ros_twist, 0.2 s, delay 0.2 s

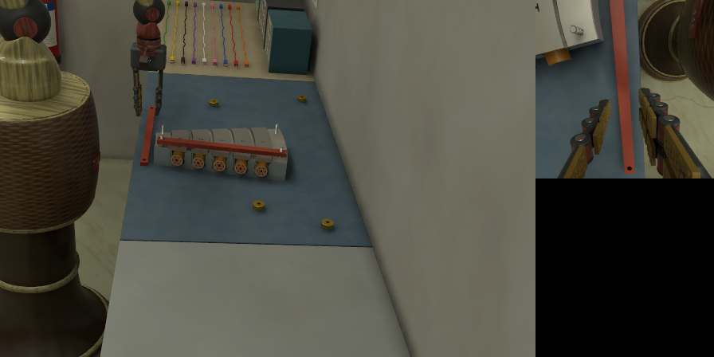R 314 126 91, 0 -1 -100, -100 -9 0, 36. Base. Camera 641 -1599 935, 1 86 -51, 99 4 10

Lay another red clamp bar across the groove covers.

twist: {linear: {x: -0.001, y: -0.002, z: -0.005}, angular: {x: 0.00, y: 0.00, z: 0.00}}
gripper: {position: 0.036}
cmd_vel: {linear: {x: 0.000, y: 0.000}, angular: {z: 0.00}}
